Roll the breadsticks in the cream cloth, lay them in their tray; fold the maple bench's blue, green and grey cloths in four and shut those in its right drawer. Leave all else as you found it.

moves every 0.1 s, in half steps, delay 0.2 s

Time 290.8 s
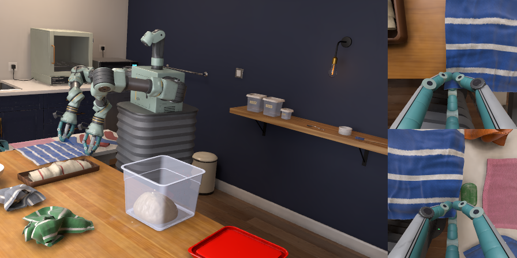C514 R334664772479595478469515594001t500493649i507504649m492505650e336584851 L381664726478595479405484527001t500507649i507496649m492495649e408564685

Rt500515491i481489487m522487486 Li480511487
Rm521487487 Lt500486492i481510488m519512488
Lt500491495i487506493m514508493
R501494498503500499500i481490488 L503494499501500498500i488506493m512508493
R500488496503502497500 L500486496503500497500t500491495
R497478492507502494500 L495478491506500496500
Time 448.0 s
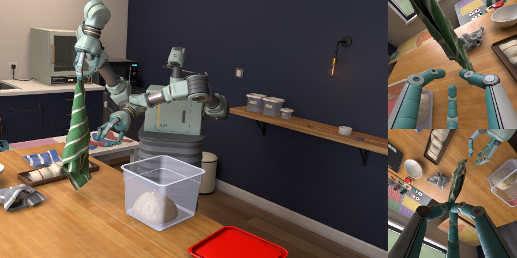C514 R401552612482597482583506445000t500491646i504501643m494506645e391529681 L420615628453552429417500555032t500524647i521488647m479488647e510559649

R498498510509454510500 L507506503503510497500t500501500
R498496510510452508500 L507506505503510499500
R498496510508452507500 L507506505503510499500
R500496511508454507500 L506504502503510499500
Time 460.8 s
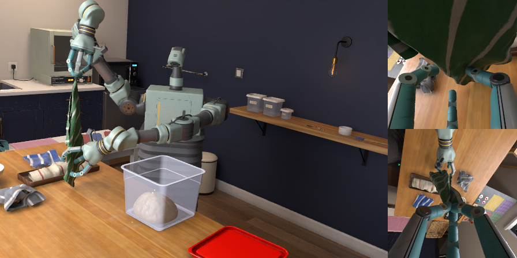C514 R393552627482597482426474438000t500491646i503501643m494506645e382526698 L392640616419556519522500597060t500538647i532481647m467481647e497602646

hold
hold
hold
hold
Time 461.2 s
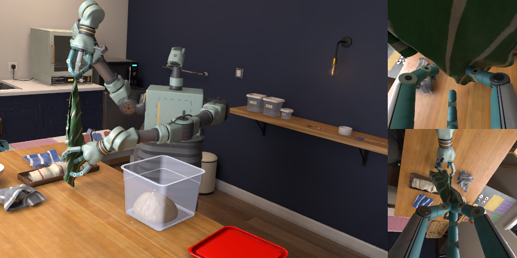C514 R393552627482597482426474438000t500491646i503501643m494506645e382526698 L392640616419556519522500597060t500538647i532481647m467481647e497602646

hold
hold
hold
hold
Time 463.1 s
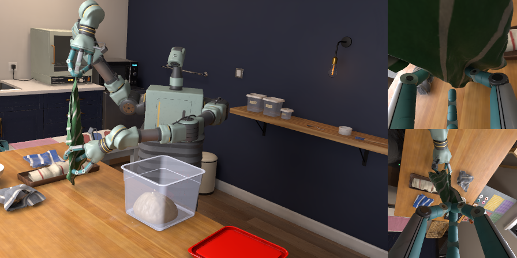C514 R393552627482597482426474438000t500491646i503501643m494506645e382526698 L392640621419556517521500598055t500536647i530482647m469482647e503602644

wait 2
Lt500497500i498502500m502502500
Lt500496499i495503499m505503499
Lt500492498i490506497m510506497
Lt500489497i486508495m515508495
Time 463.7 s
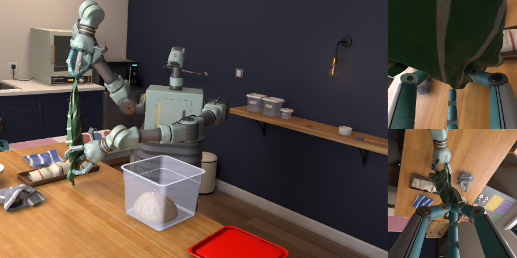C514 R393552627482597482426475438000t500491646i503501643m494506645e382526698 L392640621419556517521500598051t500533647i529483647m471483647e503602644

Lt500490498i488507496m512507496
Lt500492498i491505497m509505497
Lt500494499i495503499m505503499
Lt500497500i498501500m502501500
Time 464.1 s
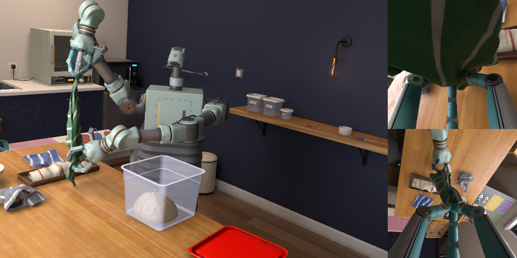C514 R393552627482597482426474438000t500491646i503501643m494506645e382526698 L392640621419556518521500598021t500522644i515491642m485491642e503602644

Lt500498501i498501501m501501501
L505496504t500497500i497502500m503502500
Lt500496499i496502499m504502499
L505496504t500494498i495503498m506503498
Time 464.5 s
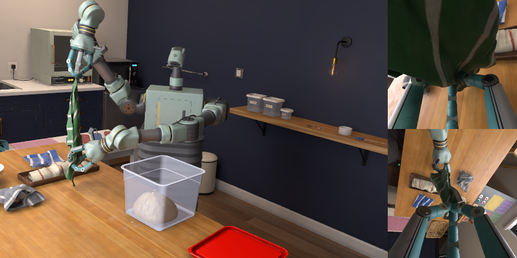C514 R393552627482597482426474438000t500491646i503501643m494506645e382526698 L392640621419556518521500598014t500518644i512493642m488493642e503602644

Lt500497499i497502499m503502499
Lt500497500i497502500m503502500
Lt500497500i496502499m504502499
Lm505502498
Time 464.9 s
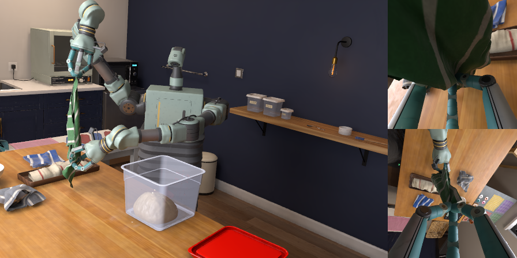C514 R393552627482597482426474438000t500491646i503501643m494506645e382526698 L393640621419556517521500598006t500513643i508496641m491495642e503602643

Lt500496499i495503498m506503498
Lt500496499i494503498
hold
L504496506t500495498i493503497m507503496
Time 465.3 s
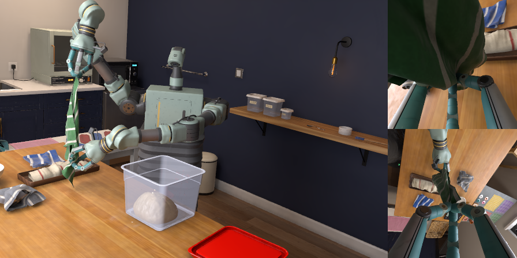C514 R393552627482597482426474438000t500491646i503501643m494506645e382526698 L393640621419556518521500598003t500511643i508496642m492496643e503602643

Lm507503496
hold
Lt500495498
hold
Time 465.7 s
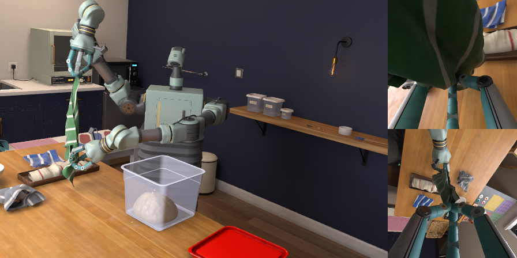C514 R393552627482597482426474438000t500491646i503501643m494506645e382526698 L393640621419556518521499598003t500511644i508496643m492496643e504602643

Li493504497
Lt500495498m508504496
L505498504i492504496
Lt500494498
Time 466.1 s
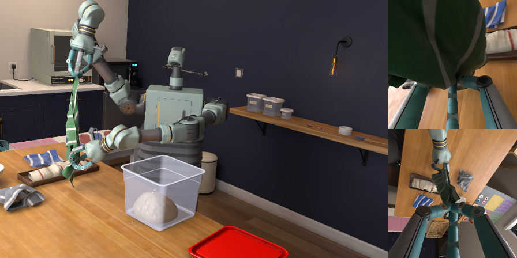C514 R393552627482597482426475438000t500491646i503501643m494506645e382526698 L393640621419556518521500598003t500511644i508496643m492496643e504602643

Lt500494497
hold
Lt500494497i491504496m509504495
hold
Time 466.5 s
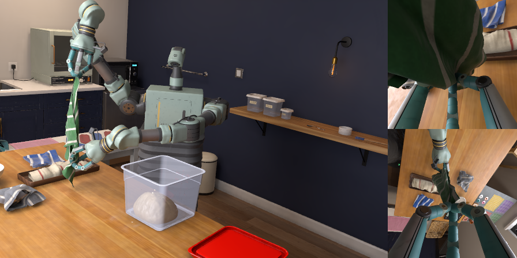C514 R393552627482597482426474438000t500491646i503501643m494506645e381526698 L393640622419556518521500598003t500511644i508496643m492496644e504602643

hold
Lt500493497
L505496504
R500498506500502500500 L515492506497498497500i491505495
R497500507498504499500 L527490508495496496500m510505495
R496500511498508499500 L540486514494492493500
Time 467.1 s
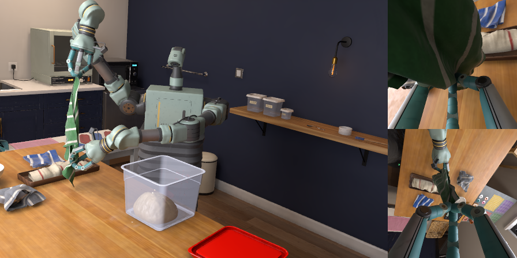C514 R392553627482597482426475438000t500491646i503501643m494506645e381526698 L393640622419556517521500598003t500510645i508496644m492496644e505602643

R495500513498510499500 L551486518495490491500
R492502516498512499500 L561482520496488490500
R489504517497512497500 L567480522494488489500
R488504519497514497500 L570478524494488489500
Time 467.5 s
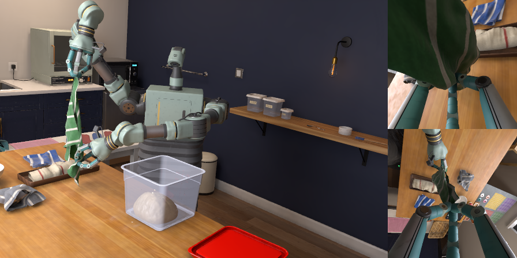C514 R391553629481597482423474442000t500491646i503501643m494506645e380526699 L400638623421560511516502599003t500511645i508496644m492496644e513595640

R488504519497514497500e478518502 L571478526493488486500i490505495e553408497
R487506521497514497500e477520499 L571476526494488487500e545404505
R486508520497514497500e474522500 L569476527494488487500e539402511
R485510522497516497500e474520505 L565474526494488487500t500492496
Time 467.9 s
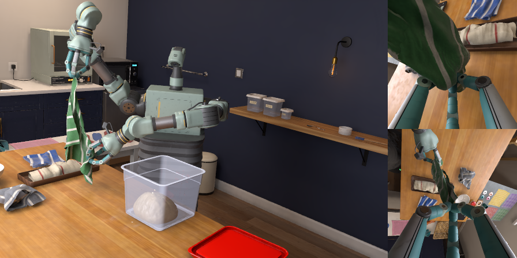C514 R389554631482597482418475448000t500491646i503501643m494506645e376529701 L411635627425566504509505599003t500511645i508496644m492496644e523580639

R484514524498516499500 L562472527495490485500
R483520526496516499500 L561468526496492483500
R480524529497516497500 L561464526497492480500
R479530532497518497500 L561460526498494478500
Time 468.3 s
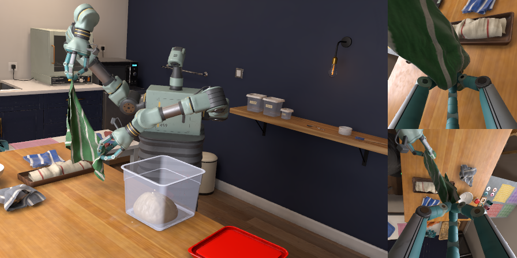C514 R386557634482597482414475456000t500491646i503501643m494506645e372532703 L421631631430571497504507600003t500511645i508496644m492497644e528564642

R478534534498518495500 L558458527498494478500
R478540534498520495500e456544513 L555456528501494477500
R478542534498520495500e453550509 L555454528501494477500
R478542534497520497500e455550510 L554454528501494477500
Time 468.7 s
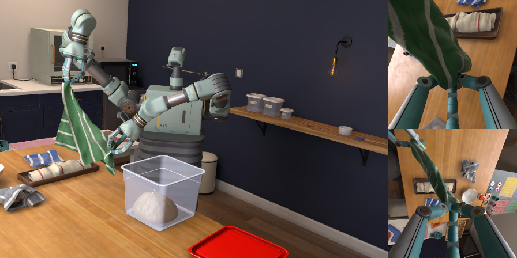C514 R382563639482597482409477465000t500491646i503501643m494506645e365537706 L430625634439579494501508600003t500511645i508496644m492497644e531552647

R478544534499518497500 L550454526501494477500
R478546534500518496500 L547452527501494477500
R480550535498520495500 L545448528501492477500
R480558535498522495500 L545442528501492477500
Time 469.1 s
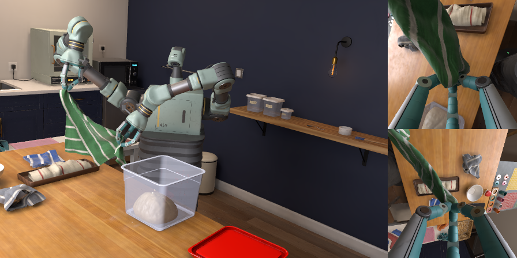C514 R377570644483597483405479475000t500491646i503501643m494506645e358545709 L438619638450587493498507600003t500511645i508496644m492497644e533543653

R479564537498522495500e457570515 L545438528501492475500
R479566537498522495500e458576513 L543436528501492475500
R479568537500522496500 L541438527502492473500
R480564533500520496500 L536440527501492475500
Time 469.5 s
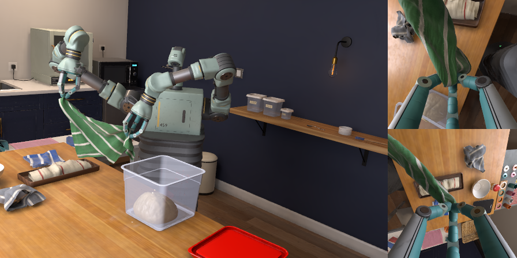C514 R374580649484597484403482487000t500491646i504501643m494506645e351555712 L446610643463592492494507600003t500511645i508496644m492497644e534535660

R484560530500518496500 L533446526501494477500
R488548525500514496500 L528454522501494481500
R492536520500512496500 L524464516501496486500
R497520514 L515476510
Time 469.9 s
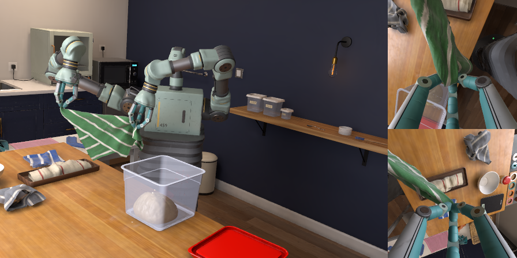C514 R370591654485598485401484498000t500491646i504501643m494506645e346565715 L451601647476597491491507599003t500511645i508496644m492497644e533528666

R499510508
hold
hold
hold
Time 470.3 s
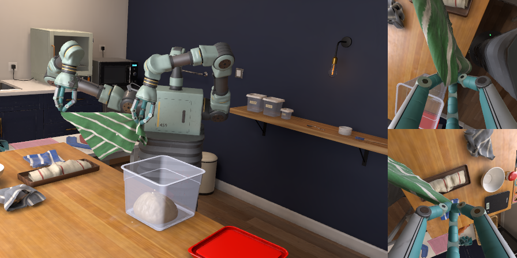C514 R369594655486598486401486501000t500491646i504501643m494506645e345568716 L453598648479597492491506599003t500511645i508496644m492497644e533527668

hold
hold
hold
L502500501
